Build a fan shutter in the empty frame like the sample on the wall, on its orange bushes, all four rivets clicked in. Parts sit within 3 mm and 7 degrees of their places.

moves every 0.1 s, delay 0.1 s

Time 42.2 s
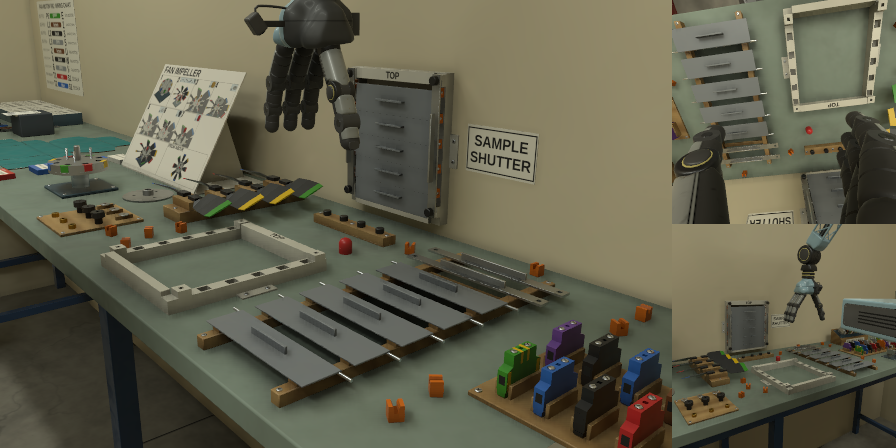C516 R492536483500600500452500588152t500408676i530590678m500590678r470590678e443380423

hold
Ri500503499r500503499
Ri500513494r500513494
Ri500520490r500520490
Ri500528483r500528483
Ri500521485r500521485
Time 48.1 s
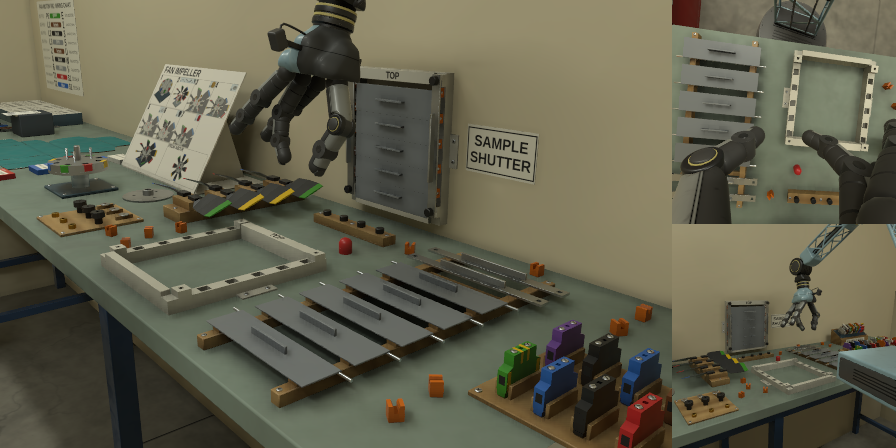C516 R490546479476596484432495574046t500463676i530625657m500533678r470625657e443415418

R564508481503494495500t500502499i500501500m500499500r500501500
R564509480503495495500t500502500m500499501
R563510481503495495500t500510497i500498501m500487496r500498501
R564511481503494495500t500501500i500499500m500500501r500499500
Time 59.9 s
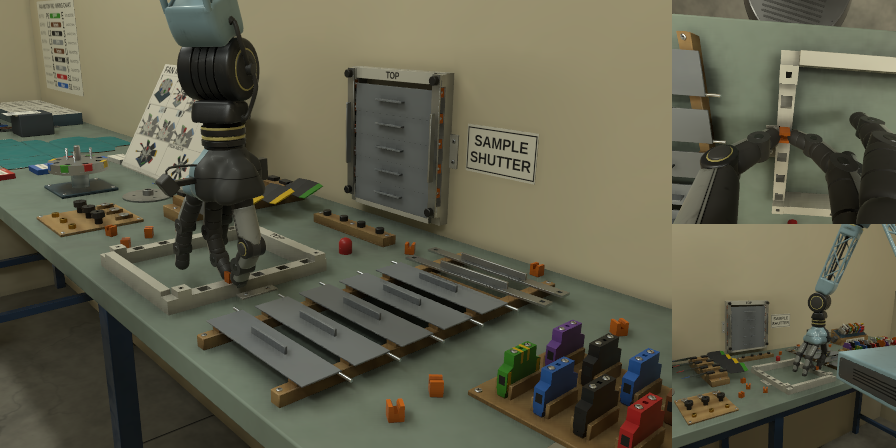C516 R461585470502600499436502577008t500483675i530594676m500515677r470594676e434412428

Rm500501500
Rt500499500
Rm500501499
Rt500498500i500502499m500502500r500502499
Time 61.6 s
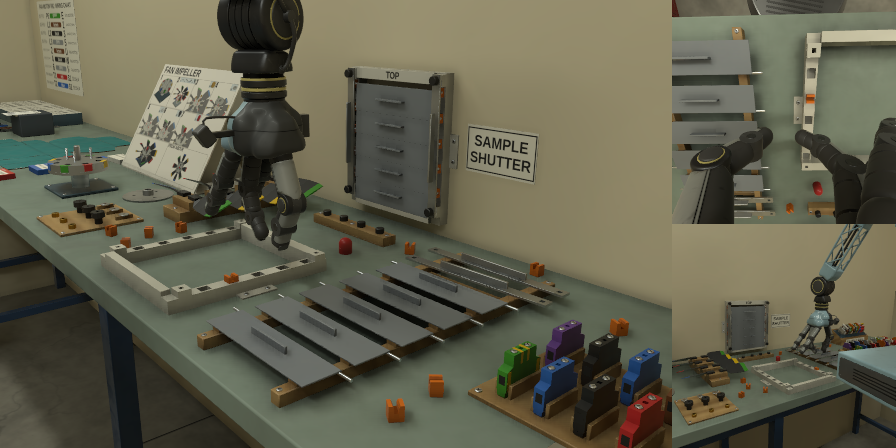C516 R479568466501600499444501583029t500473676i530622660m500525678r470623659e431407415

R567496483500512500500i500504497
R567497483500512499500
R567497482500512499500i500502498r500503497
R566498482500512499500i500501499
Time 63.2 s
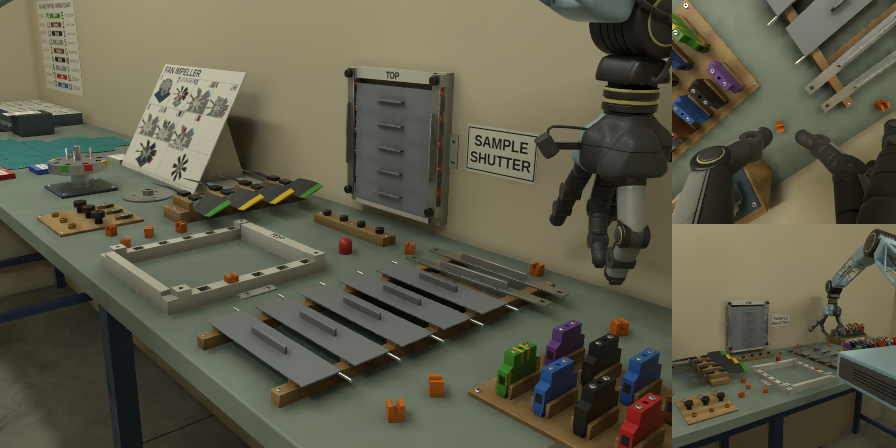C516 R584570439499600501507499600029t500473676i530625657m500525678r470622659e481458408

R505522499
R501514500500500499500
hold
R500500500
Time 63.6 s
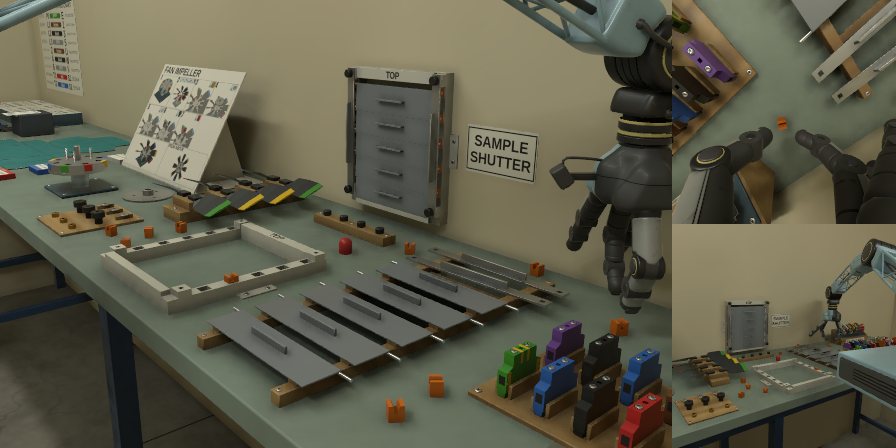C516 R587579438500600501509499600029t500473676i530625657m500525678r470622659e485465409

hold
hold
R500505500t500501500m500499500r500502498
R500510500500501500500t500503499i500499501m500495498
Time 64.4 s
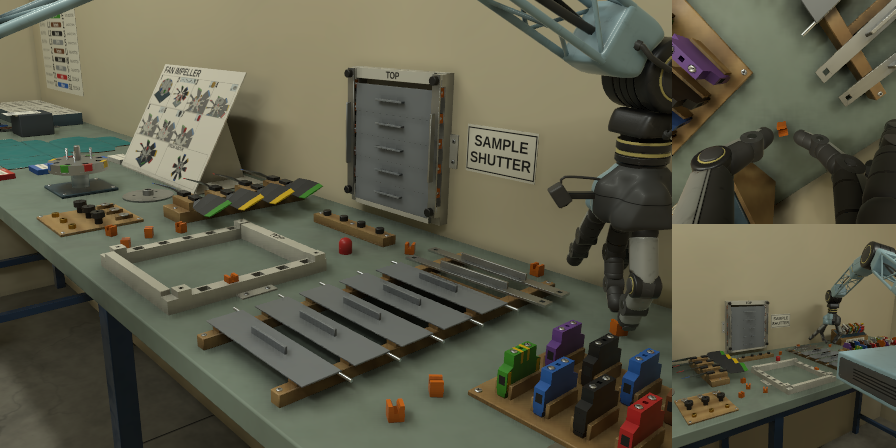C516 R587585438500600501511499599025t500474675i530625657m500523678r470621660e486468409

R500505499t500506500i500502498m500496500r500504496
Rt500505500
R499500500t500505500m500496500
Rt500505500m500496500
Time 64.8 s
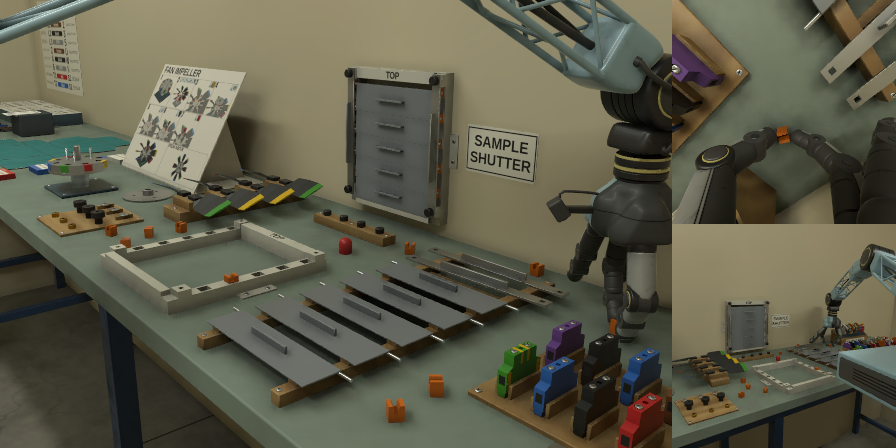C516 R587588438500600501511499599015t500479676i530621660m500518678r470620661e487469409

Rt500505500m500496500
Rt500501500m500499500
Rt500504498i500501499m500492497r500503498
Rt500508496i500497502m500486494r500499501
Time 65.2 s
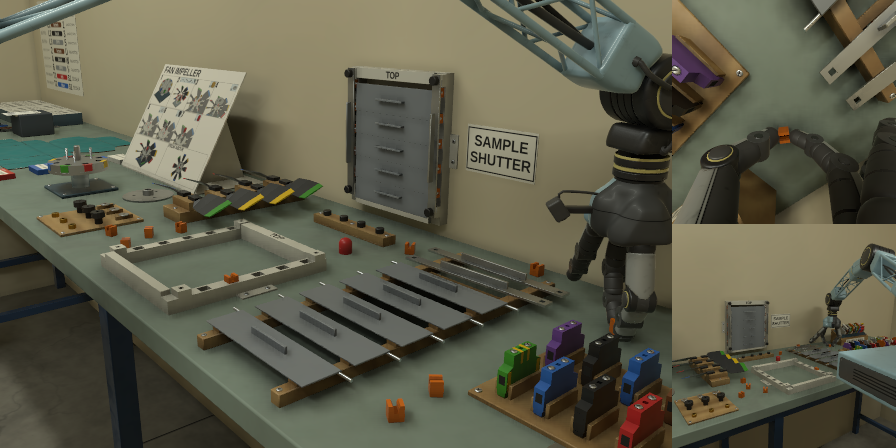C516 R587588438500600501511499599012t500482676i530621660m500517678r470620661e487469409

Rt500510495i500494505m500483492r500494505
Ri500493505m500485493r500491507
Rt500510497i500495504m500484494r500491507
Rt500510497i500496503r500493505
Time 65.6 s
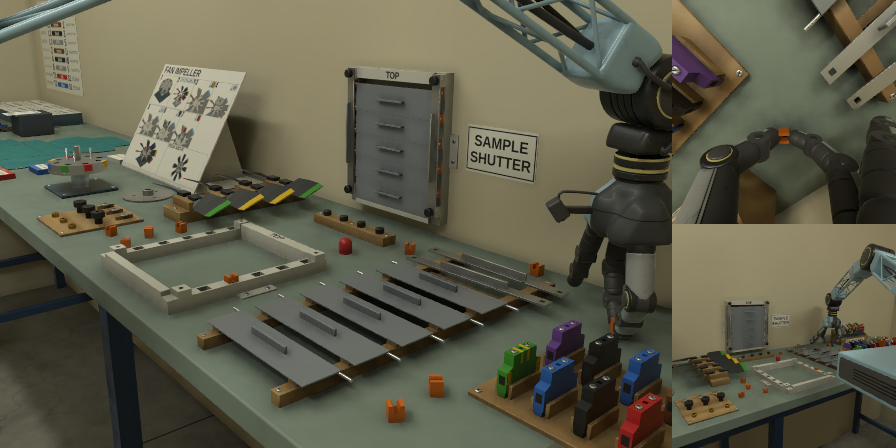C516 R587589438500600501511499599008t500483675i530613666m500515677r470616665e487469409

R500498500i500499501r500495503
R500493500
R499484500t500510496i500499500r500497502
R495471502500499500500r500494503
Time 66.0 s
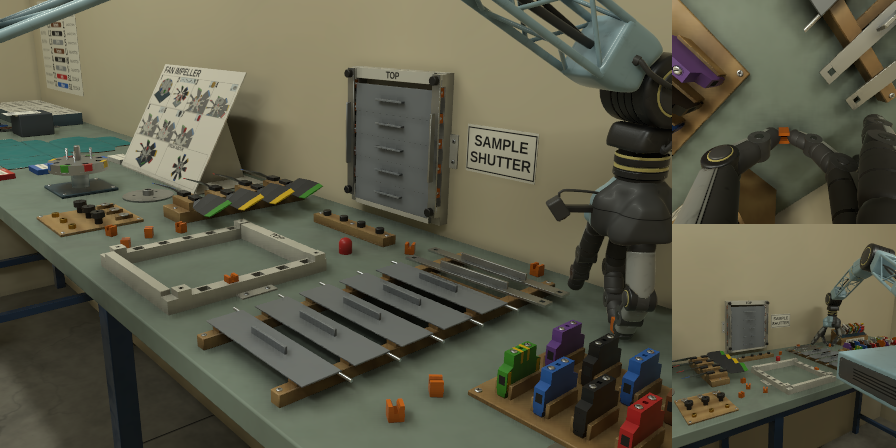C516 R587588438500600501511499599008t500483675i530609670m500515677r470608670e486469409

R488462505500498500500i500499501
R472466510500495500500i500495503
R457476515500492500500r500495502
R444486519500489501500i500498501r500494503
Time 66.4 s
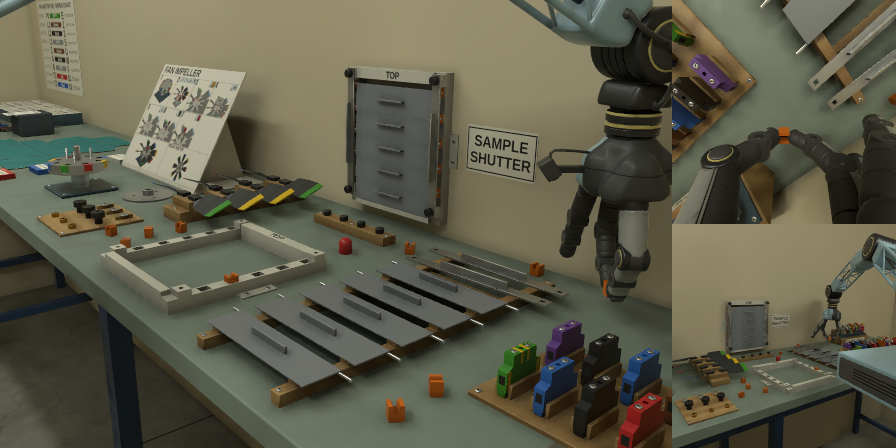C516 R582575440501600501508499600008t500483675i530607671m500515677r470602673e481457408

R439491521500488501500i500498501r500494503
R436495521500488501500
R436495522500487501500
R435496522500487501500i500498501
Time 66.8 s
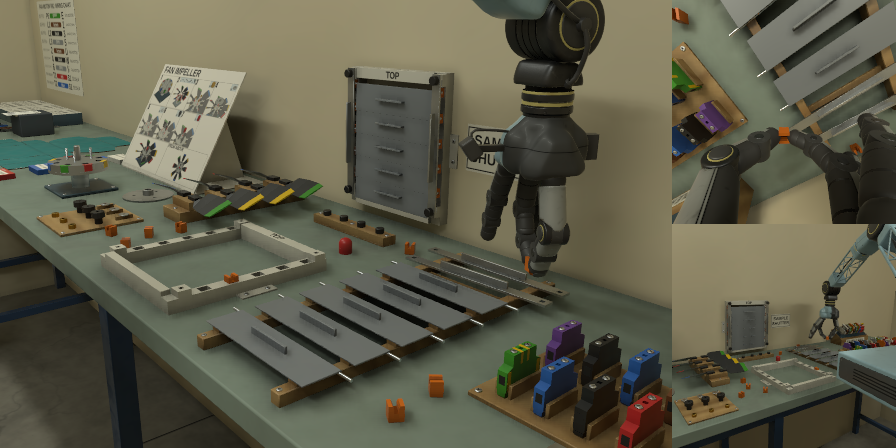C516 R558571447501600501492499600008t500483675i530603673m500515677r470596676e469438409

R436497522500488501500
R436499523500488501500
R436500523500487501500i500498501r500499500
R436501523500487501500
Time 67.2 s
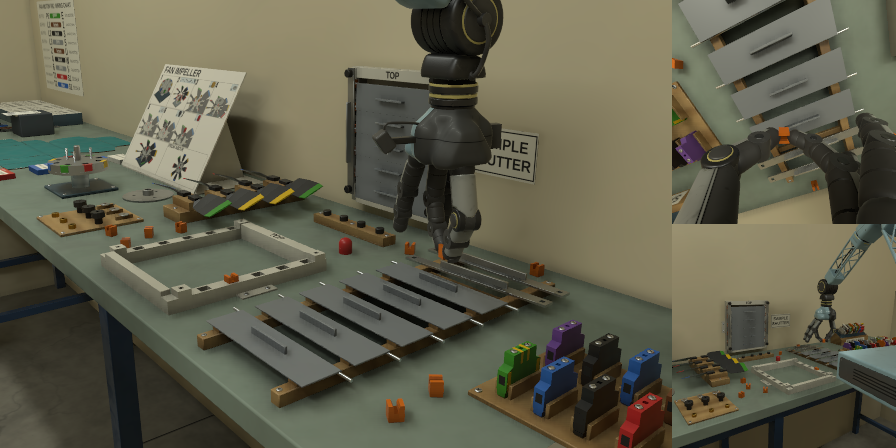C516 R532570456501600501475499597008t500483675i530601674m500515677r470595676e456425411

R436501522500488501500
R436503522500488501500
R436504522500488501500
R436505522500488501500
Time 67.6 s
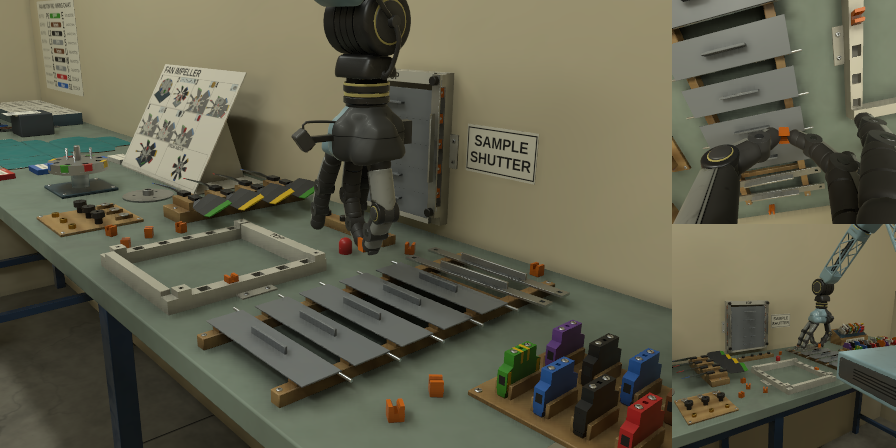C516 R502571466500600501456500590008t500483675i530600675m500515677r470594676e442415416

R438505521500488501500
R443506520500489501500
R452507517500490501500
R465512512500493501500
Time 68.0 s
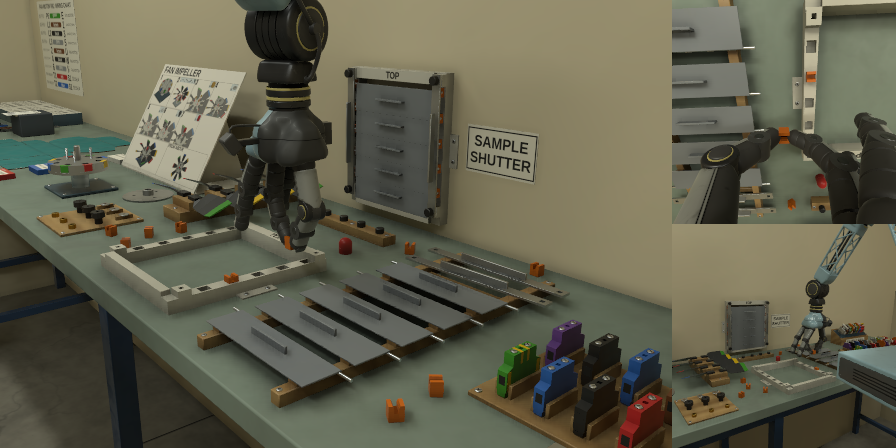C516 R478573474500600501442500581008t500483675i530600675m500515677r470594676e434410421

R478517508500496501500
R490521504
R497520501
R500513500
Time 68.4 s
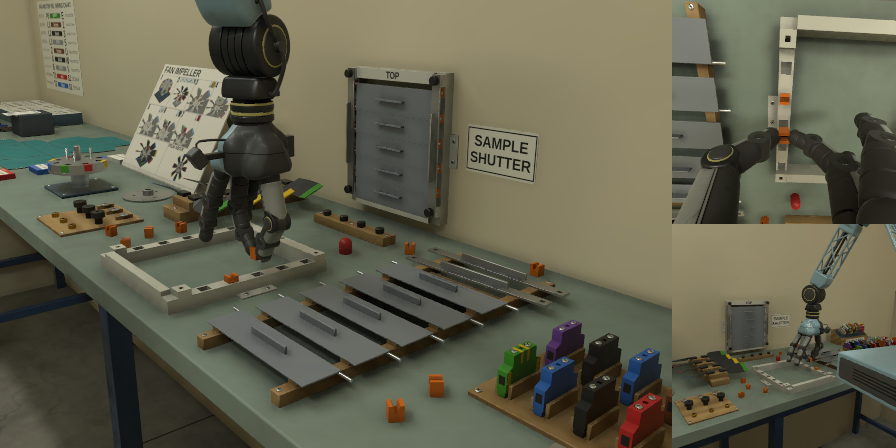C516 R470579477500600500438500578008t500483675i530600675m500515677r470594676e436412425

R500506499
hold
hold
hold
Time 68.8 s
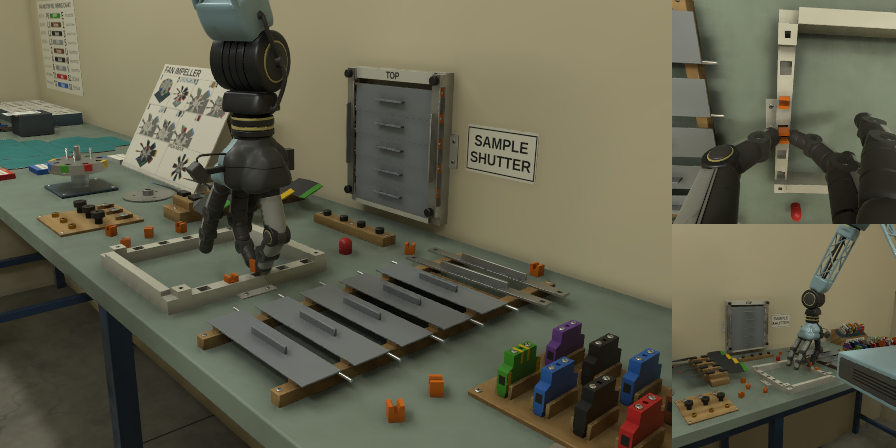C516 R470582477499600500438499578008t500483675i530600675m500515677r470594676e438414427

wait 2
R500500500500502500500
R500501499500507500500
R500501498500509500500
hold
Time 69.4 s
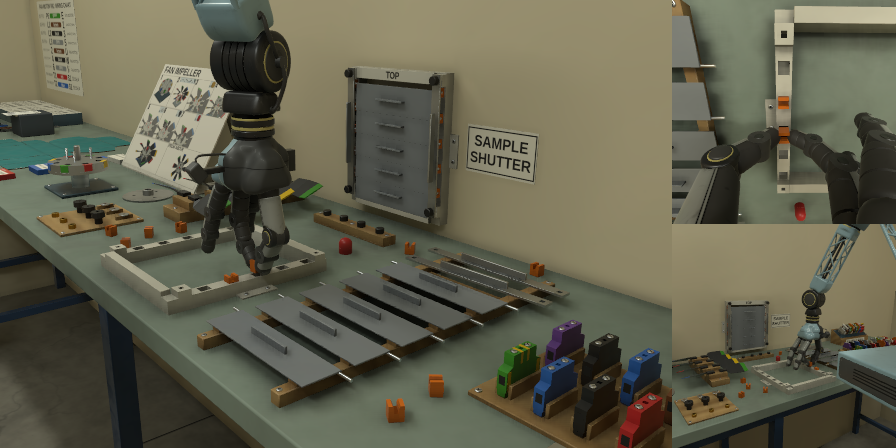C516 R470583477499600500443499582008t500483675i530600675m500515677r470594676e438414427

R500502500
R501504501
R502505501
R501503500
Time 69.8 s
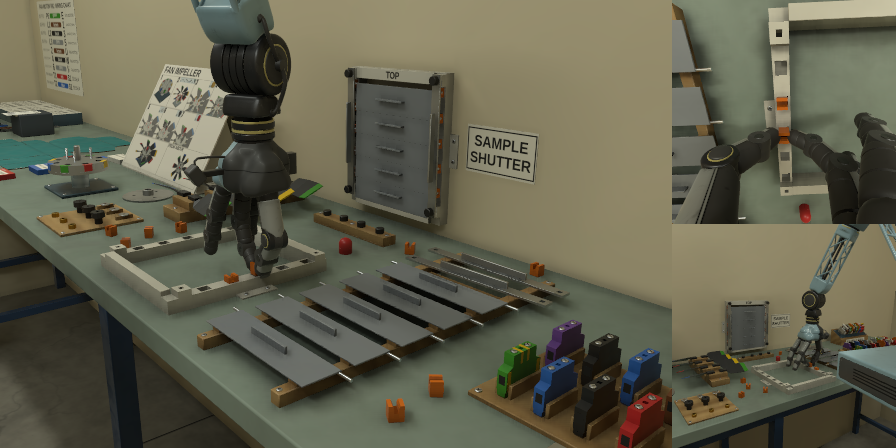C516 R470584477499600501445499583008t500483675i530600675m500515677r470594676e438414428

R500502500
hold
hold
hold
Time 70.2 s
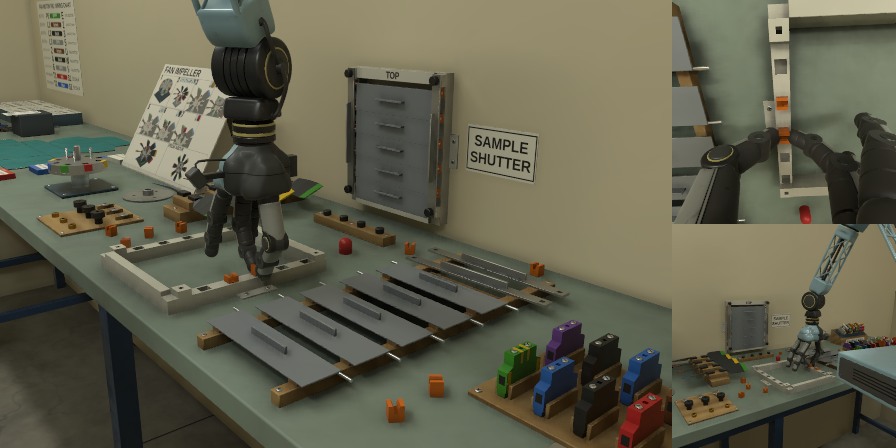C516 R470585477499600501445499583008t500483675i530600675m500515677r470594676e439415429

Rt500507497i500499500m500488495
Rt500502499m500496498
Rt500499500i500501500m500501500
Ri500501500
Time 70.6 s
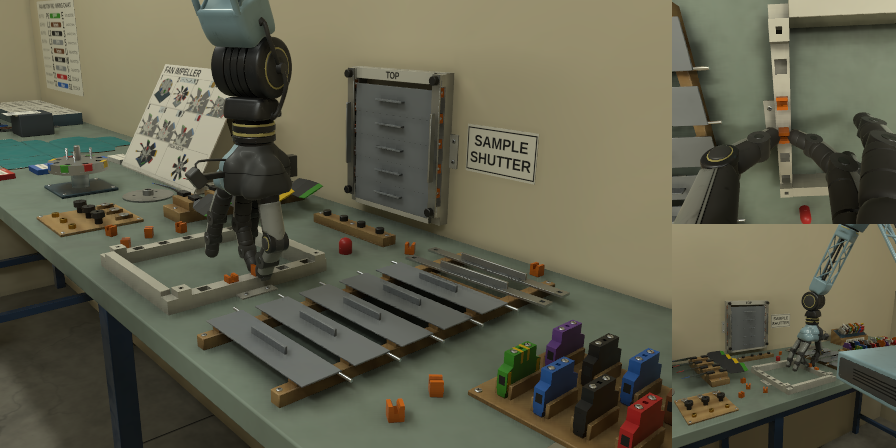C516 R470585477499600501445499583010t500483675i530599675m500516678r470594676e439415429

Rt500499500
Rt500499500m500501500
Rt500498500
Rm500501500
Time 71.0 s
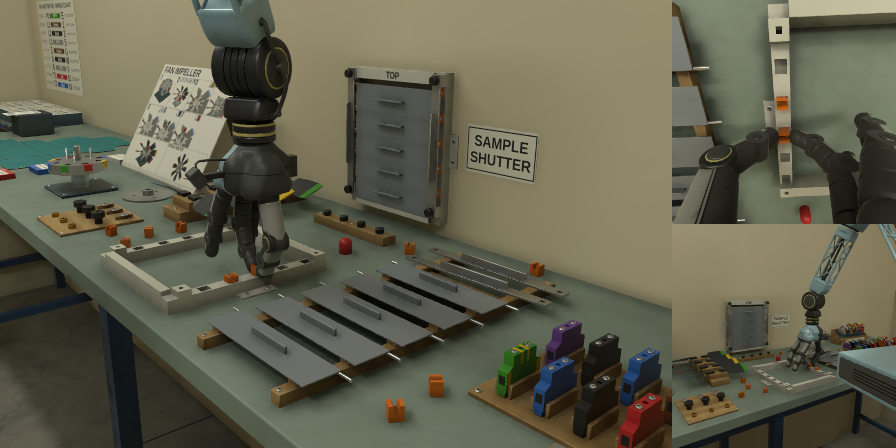C516 R470585477499600501445499583013t500481676i530600675m500517678r470594676e439415429

hold
Rt500499500i500511493m500501500r500514493
Rt500499500i500518488m500501500r500517491
Rt500499500i500518487m500501500r500517490
